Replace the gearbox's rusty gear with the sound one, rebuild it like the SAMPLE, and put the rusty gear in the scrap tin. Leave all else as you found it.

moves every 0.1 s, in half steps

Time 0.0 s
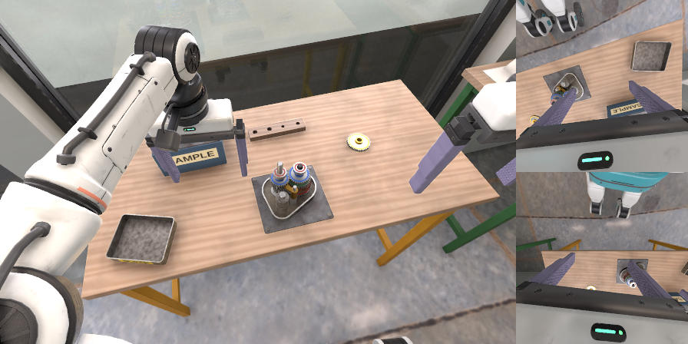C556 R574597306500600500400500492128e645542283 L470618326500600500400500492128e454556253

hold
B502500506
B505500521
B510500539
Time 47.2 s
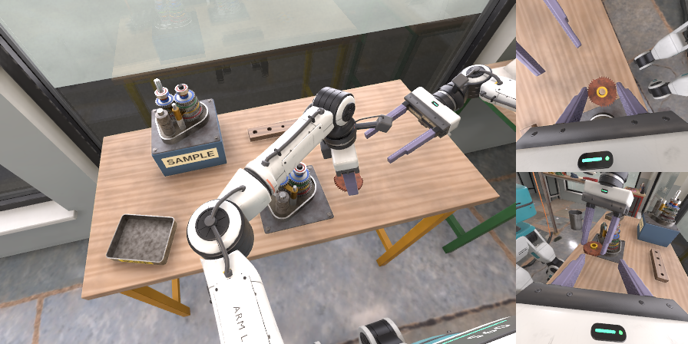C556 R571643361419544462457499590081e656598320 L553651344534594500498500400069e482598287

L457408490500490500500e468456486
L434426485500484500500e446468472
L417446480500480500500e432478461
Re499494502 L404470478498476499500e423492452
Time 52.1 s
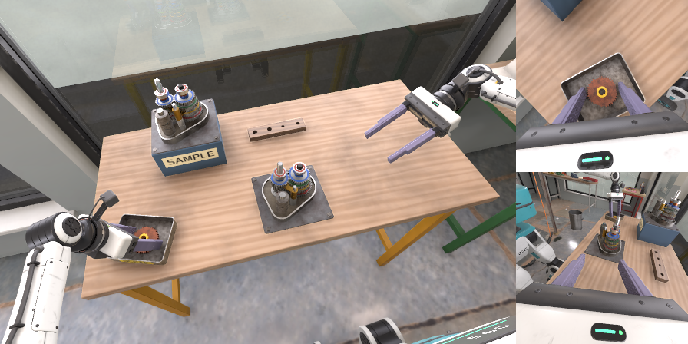C556 R571643361419544462457499590081e656598320 L417674314514594531591500458078e432604222

hold
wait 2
L500490500
L500474500
L498448499
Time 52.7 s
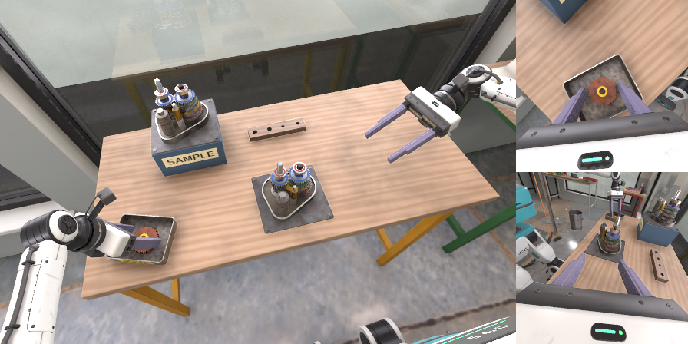C556 R571643361419544462457499590081e656598320 L417670313514594531591500458078e432604222

L500428497500500500521
L496412492
L494406485e498472493
L492410481
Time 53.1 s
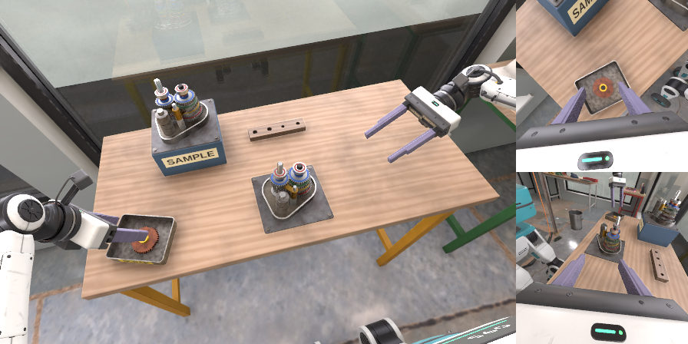C556 R571643361419544462457499590081e656597320 L415650311514594532591500459089e432599220

L493422482
L496446489
L496466495
L500486497
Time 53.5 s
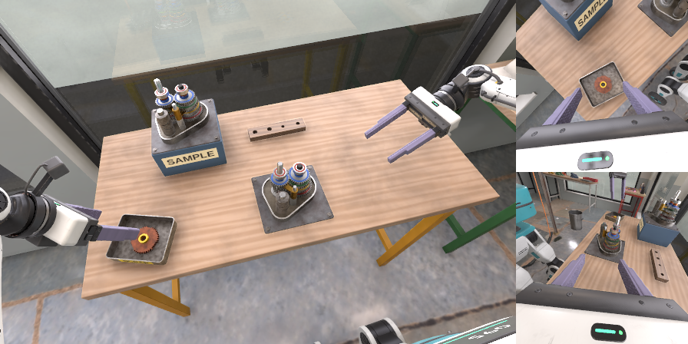C556 R571643361419544462457499590081e656597320 L414640309514594531591500459099e432596220

L500496500
hold
hold
hold
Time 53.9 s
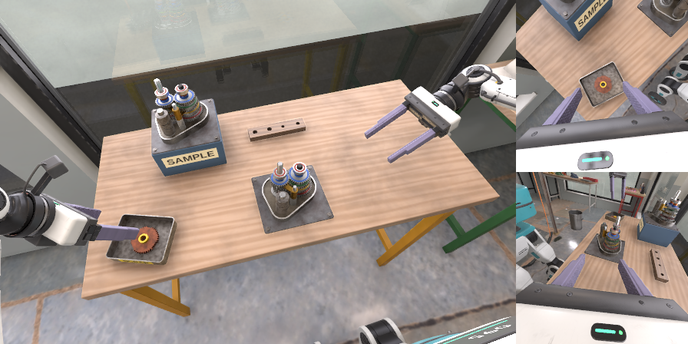C556 R571643361419544462457499590081e656597320 L415640309514594531591500459099e432596220

hold
hold
hold
hold
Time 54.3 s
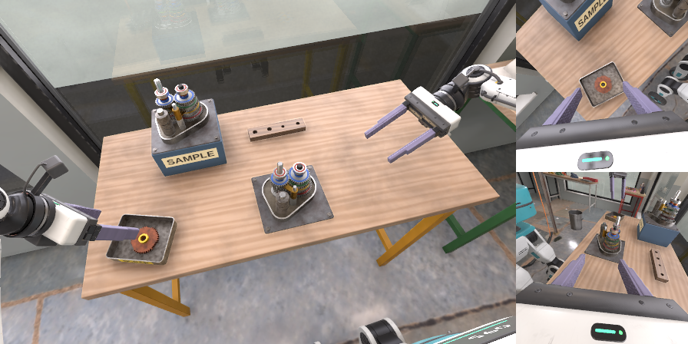C556 R571643361419544462457499590081e656597320 L415640309514594531591500459099e432596221

done
